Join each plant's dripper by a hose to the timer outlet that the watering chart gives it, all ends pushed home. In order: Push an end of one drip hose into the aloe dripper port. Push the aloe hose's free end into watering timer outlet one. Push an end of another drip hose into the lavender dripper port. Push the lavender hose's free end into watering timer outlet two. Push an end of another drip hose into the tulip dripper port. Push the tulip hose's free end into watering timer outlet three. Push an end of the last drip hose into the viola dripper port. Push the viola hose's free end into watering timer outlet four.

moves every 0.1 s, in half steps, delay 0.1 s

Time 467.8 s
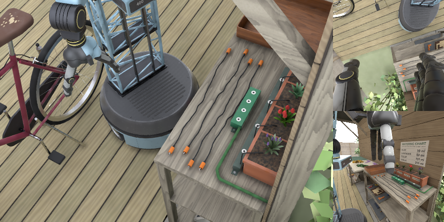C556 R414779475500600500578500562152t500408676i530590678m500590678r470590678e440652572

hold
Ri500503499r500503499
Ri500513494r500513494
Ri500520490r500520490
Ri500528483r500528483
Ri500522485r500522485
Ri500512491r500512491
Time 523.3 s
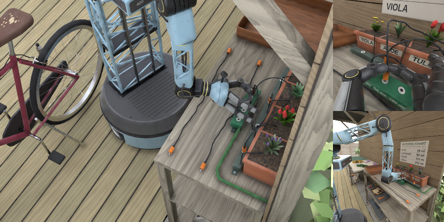C556 R560856503598519491493489401000t500486659i530609668m500506662r470609669e488727512

R485504500m500484489
R489510500t500511493m500483489
R494516500500500500500i500499501m500482488r500499500
R496520498t500512493r500499501
R496524500t500512492i500498501m500481487r500499501
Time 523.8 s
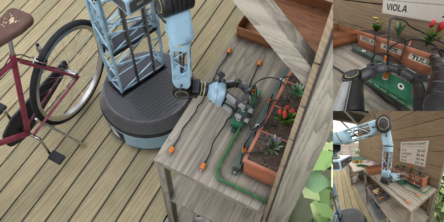C556 R558857503598518491493488401000t500486659i530610668m500506662r470608669e487729511

hold
Rt500513491i500498501m500479486r500498501
R498516499
Rt500514491i500498502m500478485r500497501
hold
R498510499t500515490i500497502m500477483r500498501
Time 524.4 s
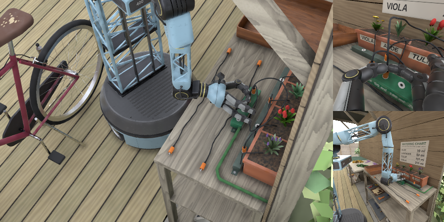C556 R558858503598518491493488401000t500486659i530607670m500506662r470605671e487730511

R498502499
R500498500t500513491i500500499m500479485r500501500
Rt500505495i500509494m500493492r500508495
R494494500t500495499i500516489m500509497r500514491
R487490501t500491500i500518487m500514498r500515489
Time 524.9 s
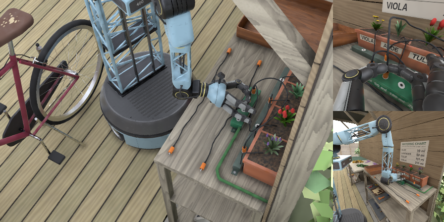C556 R558858503598519491493489401000t500486659i530609669m500507661r470608669e487729511

R478486502t500490501m500515500r500512491
R475488503t500493499m500509501r500508493
R461482506t500498499i500503498r500505496e487484501
R434468507
R414456503499496508500e481442516
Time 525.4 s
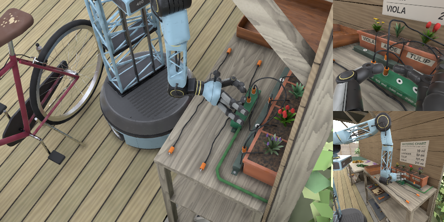C556 R550854504598519491493488401021t500477658i530625657m500521660r470624657e483724511

R411452491497492523500e495408539
R424456479495484539500e507386561
R436464467492478551500e516382576
R444470457487474557500m500499500e529392586
R452476450482472560500
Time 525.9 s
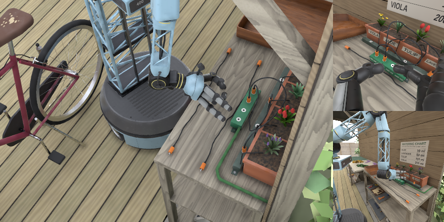C556 R529844500589546500509484402020t500477658i530625657m500521660r470625656e484697526

R455480442479470561500
R453484435475468561500
R456488428470466557500
R460494423467468553500
R462500419464470550500
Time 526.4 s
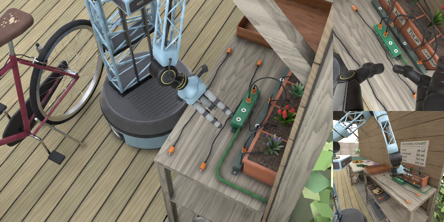C556 R516841484555584506545477414019t500477658i530625657m500520660r470625657e496686542

R464506414460472544500
R466514408460474540500
R467526402462480534500
R472536395467484527500
R477550393475490518500
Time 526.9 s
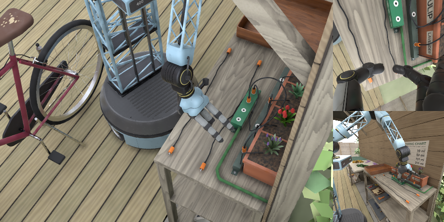C556 R506845460524596486571472435019t500477658i530625657m500520660r470625657e506693543

R486562397485496511500
R500574411
R512574434495500502500
R514558460
R513536479
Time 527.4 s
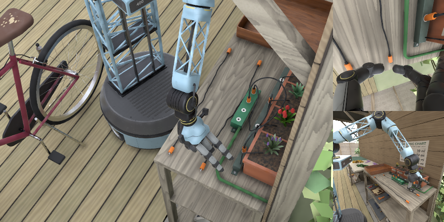C556 R504862438518596479575473439019t500477658i530625657m500520660r470625657e509713531

R509516493
hold
hold
hold
R505504504500494500500
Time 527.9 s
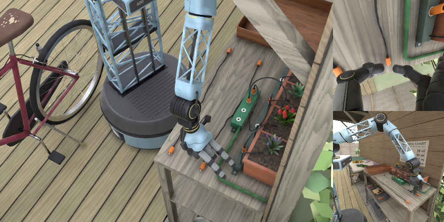C556 R506865437518596478575472440019t500477658i530625657m500520660r470625657e510715530

R508510508500488500500
R509518510498474499500e475500481
R509526510499462497500
R512536507499464497500
R515542506501474498500
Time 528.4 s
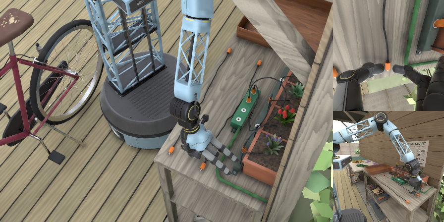C556 R508869439523595481585471457019t500477658i530625657m500520660r470625657e505716525

R516536504501486498500
R506524500t500502500m500499500
R503516499t500504500m500495500
Rt500504501
R505516498499500497500t500504501m500495500
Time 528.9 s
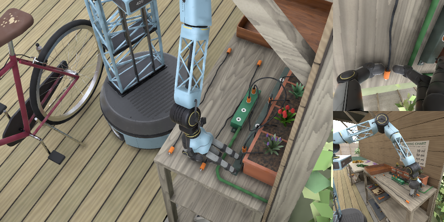C556 R509874440524596484589472464015t500480657i530625657m500518660r470625657e505720524

Rt500504501m500495500
Rt500504501m500495500
Rt500504501m500495500
Rt500504501m500495500
Rt500504500m500495500
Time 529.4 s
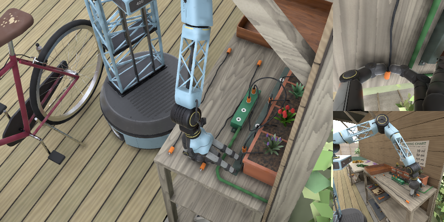C556 R509874439523596484589472465003t500484657i530625657m500511660r470625657e506720524

Rt500504500
Rt500502499i500499501m500495497r500499501
Rt500510495i500496503m500484490r500494505
Rt500516490i500493506m500475481r500493506
Rt500518489i500493506m500473480r500492506
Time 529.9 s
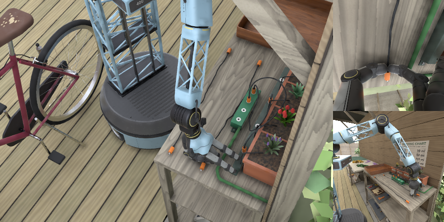C556 R510875439524596484589472465000t500486657i530622659m500507660r470622659e505720524

R504510500i500492506r500492506
Rt500515491i500492506m500476483r500492506
Rt500514492i500492506m500479485r500492505
R504506500t500512494i500492505m500482488r500492505
R501492503t500510495i500495503m500485491r500492505
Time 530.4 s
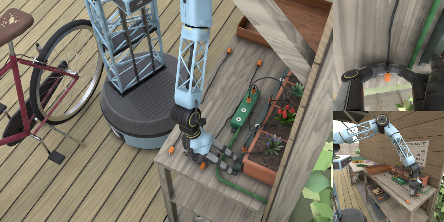C556 R510875439524596484589472465000t500487657i530613667m500507660r470610668e505720524

R495470507t500507497i500498501m500489494r500497502
R490436520501502498500t500505498i500498501m500492496r500502499
R491410531504506495500t500504498i500502498m500494497r500506496
R506408544512518486500i500503498m500493496r500506496e479424535
R519418549523530475500i500504497r500505497
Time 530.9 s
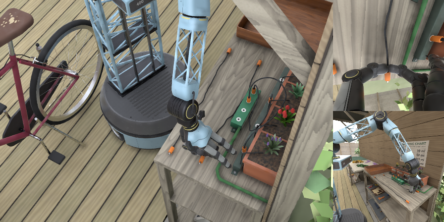C556 R509861444527595484587469462000t500487658i530609668m500507661r470609669e502706530

R528434548531540467500i500503498r500504498
R534448544531546461500t500505497
R539462542530552458500t500504498i500502498m500494497r500502499
R540470540527554455500i500503498m500493496r500502499
R544476540524554453500t500505497r500501499
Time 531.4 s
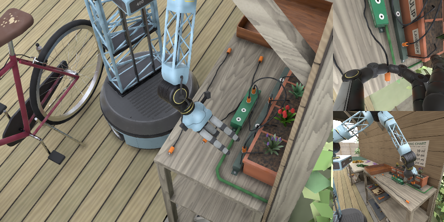C556 R518846456551585490552460424000t500487658i530613665m500507661r470615665e492695532

R549480540518552451500t500504498m500494496r500502498
R548486535515550452500r500503497
R547490532513550453500m500493496r500500499e449498477
R550494531509548452500t500505497m500492495r500499501e431508463
R552496532507546451500i500499501m500491495r500498502e448524459
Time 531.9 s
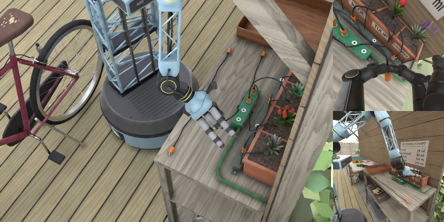C556 R531841465573562471495463407000t500487658i530616664m500507661r470616664e480692528

R559500531506544448500e486546460
R569504531504544448500t500506497i500498502m500490494r500497502
R576514531502544447500t500507496i500498502m500489493
R585522531500540448500
R591536527499528461500t500508495i500500499m500487492r500498501
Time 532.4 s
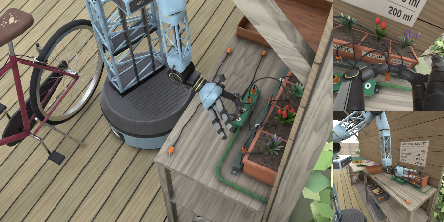C556 R548841472577529443446481418000t500487658i530614666m500507661r470613666e483709518

R590548518498516478500i500502498
R569550511t500509495i500501499m500486491r500498501
R541542506500502496500i500496503m500485491r500498501
R519526501
Rt500510494m500484490r500498502
